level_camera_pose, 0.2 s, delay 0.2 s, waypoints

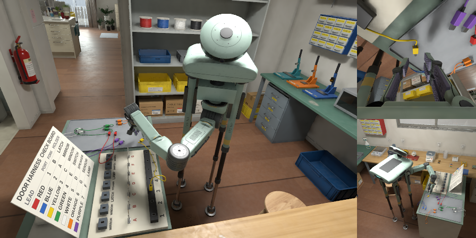R -185 774 1027, 8 90 43, -91 -11 40, 36. Base. Camera 861, 4 54 84, 100 -7 0
R454693507508590543409489540036 B500500500

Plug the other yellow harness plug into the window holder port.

R453697508508589545410487541036
